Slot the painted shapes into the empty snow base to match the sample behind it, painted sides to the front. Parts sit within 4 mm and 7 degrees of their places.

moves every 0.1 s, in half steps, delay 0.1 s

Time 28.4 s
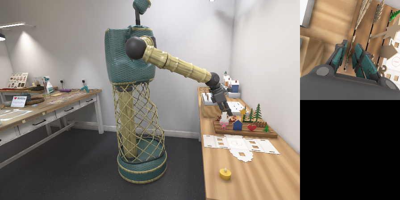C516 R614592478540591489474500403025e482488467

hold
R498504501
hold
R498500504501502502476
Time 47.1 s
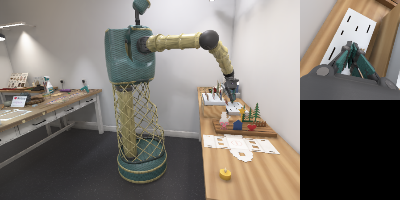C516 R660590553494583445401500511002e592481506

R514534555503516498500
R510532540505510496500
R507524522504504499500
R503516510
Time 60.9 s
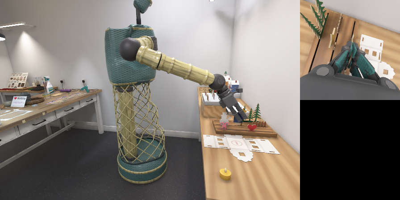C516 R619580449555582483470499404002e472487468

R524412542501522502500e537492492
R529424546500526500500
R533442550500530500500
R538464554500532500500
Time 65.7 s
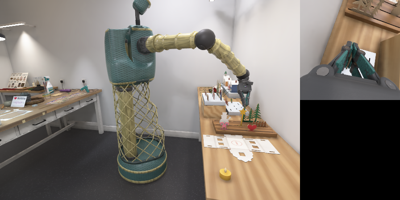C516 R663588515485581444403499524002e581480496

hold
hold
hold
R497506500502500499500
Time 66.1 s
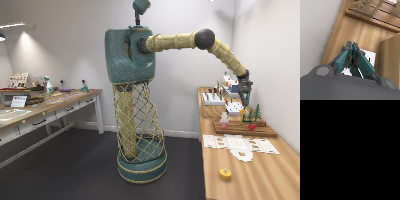C516 R663588515485581444403499524002e581480496

R496510501
R496512501
R497512502
R500514503
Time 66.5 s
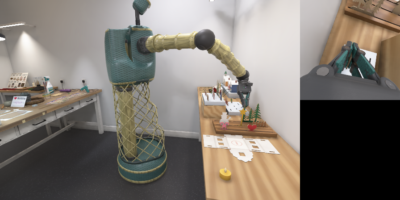C516 R663591515486582444403499524002e581481497

R500514503
hold
R499504498
hold
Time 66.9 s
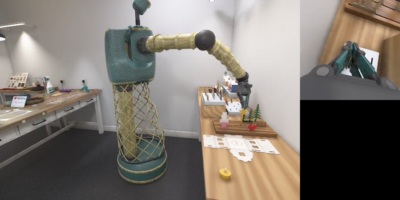C516 R663593515486582444403500524002e582481497

hold
hold
hold
R498498501500500500510
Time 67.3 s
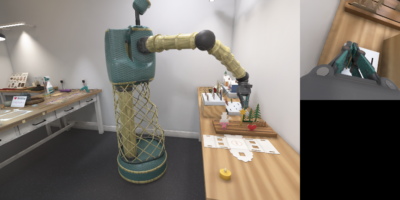C516 R663593515486582444403500524002e582481497

hold
hold
hold
R501492502
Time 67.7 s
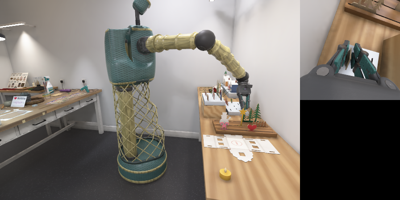C516 R663593515486582445403500524016e582481497

R500482500
R498466497500498500500
R494448489500494500500
R493436478500488500500
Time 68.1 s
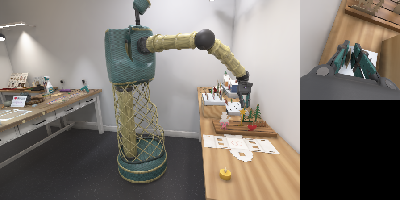C516 R663590514486582444403499523016e581480496

R490430463500482500500
R484438449498474501500
R482450436498468501500
R478462431500464500500
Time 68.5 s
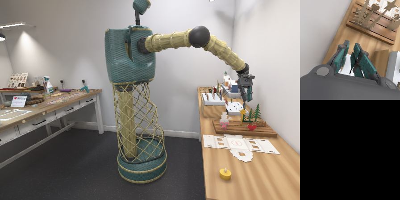C516 R661576507494582443401499510016e569477487

R470472433500464500500
R460476440500462500500
R452478446500462500500
R444476452500462500500
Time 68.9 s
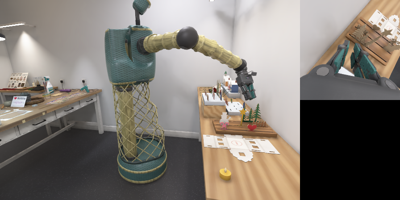C516 R654569491511583445402499479016e541481473

R438478457499462498500e374522465
R433478460499462498522e372520473
R431482462498462501500
R434486465500462500500
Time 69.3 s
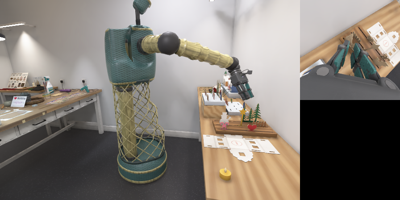C516 R643566481525583450411499455016e520485468

R432492466500462500500
R432496466500462500500
R432500466500462500500
R434502465499462498500
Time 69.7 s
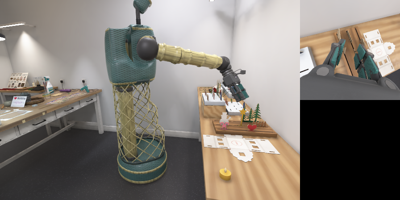C516 R627564470539583461430499429038e486489466

R434504465500462500500e411488512
R435510464500464500500e424478512
R435516464500464500500
R438526464500464500500
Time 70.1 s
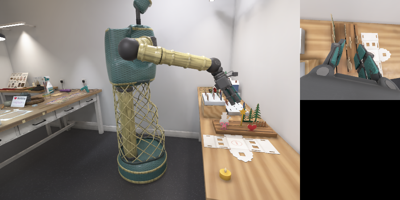C516 R615566463548583471449500414038e469486469

R445542466500468500500
R457554472503474500500
R469560478501482502500
R483556488500488500500
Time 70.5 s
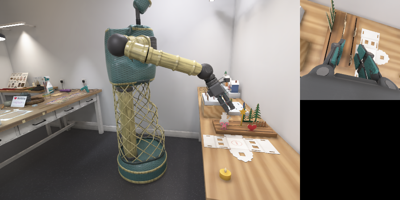C516 R603573455553583484471500404038e458481471

R492546493
R498532497501498502500
R500520500
R502512499
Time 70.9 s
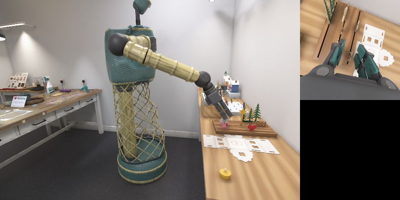C516 R600582454554583487477500403038e459482471

hold
hold
hold
hold
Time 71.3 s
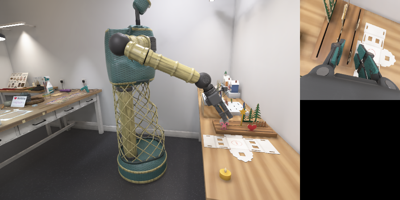C516 R600583453554583487477500403038e460482471

hold
R501500504
R499500506
hold
